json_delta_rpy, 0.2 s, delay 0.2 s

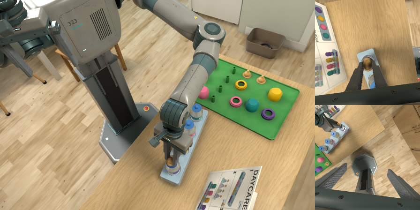R 339 -217 545, 0 1 -100, -50 -87 -1, 128. L 654 -74 158, 5 -20 -98, -97 -23 0, 26. Base. Camera 946 -227 998, -51 26 -82, 63 76 -14

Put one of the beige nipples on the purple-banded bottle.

{"right": {"position": {"x": 0.0, "y": -0.7, "z": -0.1}}, "left": {"position": {"x": 0.5, "y": -0.8, "z": -3.6}, "grip": 0.20}}
